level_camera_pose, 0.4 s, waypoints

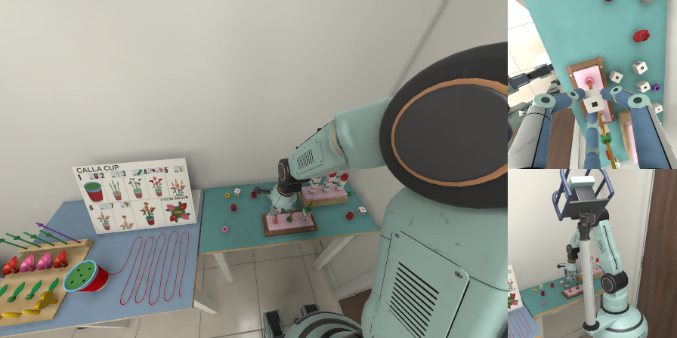R 91 584 348, -8 99 12, 62 -4 78, 28, tips 0 -21 146, 19 11 146, -19 11 146. Base. Camera 1523, 0 72 69, 100 0 0
R523646337492599512562496578028t500500500i500500500m500500500 B500500500

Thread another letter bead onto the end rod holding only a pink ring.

R523654337492599512562495578013t500505498i494496497m506496497
